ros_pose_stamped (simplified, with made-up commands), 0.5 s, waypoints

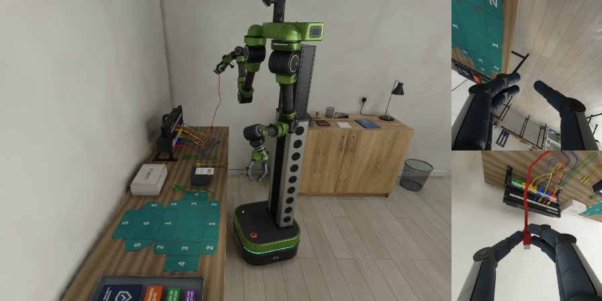R 261 -588 1349, 72 6 -70, -21 97 -12, 6, tips 0 -13 145, 12 10 146, -12 12 147. L 281 426 992, 33 34 -88, -94 6 -33, 22, tips 0 20 146, 12 -19 147, -12 -19 147. Base. Camera 667 1420 1706, -20 -86 -46, -97 23 -1
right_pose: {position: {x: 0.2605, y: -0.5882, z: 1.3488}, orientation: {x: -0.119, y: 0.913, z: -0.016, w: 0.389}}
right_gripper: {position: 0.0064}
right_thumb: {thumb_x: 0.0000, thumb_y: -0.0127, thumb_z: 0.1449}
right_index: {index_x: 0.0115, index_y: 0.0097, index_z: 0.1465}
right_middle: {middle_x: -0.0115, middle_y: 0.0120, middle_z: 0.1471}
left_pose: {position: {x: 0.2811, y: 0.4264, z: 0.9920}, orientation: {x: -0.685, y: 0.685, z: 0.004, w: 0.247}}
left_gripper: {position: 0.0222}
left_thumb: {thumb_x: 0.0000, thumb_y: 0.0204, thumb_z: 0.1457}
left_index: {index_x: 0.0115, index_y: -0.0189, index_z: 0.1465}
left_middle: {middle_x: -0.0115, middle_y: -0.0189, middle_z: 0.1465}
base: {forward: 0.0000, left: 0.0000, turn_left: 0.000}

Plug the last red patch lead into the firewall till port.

right_pose: {position: {x: 0.2476, y: -0.6092, z: 1.3480}, orientation: {x: -0.208, y: 0.927, z: -0.085, w: 0.300}}
right_gripper: {position: 0.0000}
right_thumb: {thumb_x: 0.0000, thumb_y: 0.0018, thumb_z: 0.1386}
right_index: {index_x: 0.0115, index_y: -0.0020, index_z: 0.1416}
right_middle: {middle_x: -0.0115, middle_y: -0.0021, middle_z: 0.1412}
left_pose: {position: {x: 0.2810, y: 0.4267, z: 0.9919}, orientation: {x: -0.685, y: 0.685, z: 0.004, w: 0.247}}
left_gripper: {position: 0.0218}
left_thumb: {thumb_x: 0.0000, thumb_y: 0.0200, thumb_z: 0.1458}
left_index: {index_x: 0.0115, index_y: -0.0187, index_z: 0.1468}
left_middle: {middle_x: -0.0115, middle_y: -0.0187, middle_z: 0.1468}
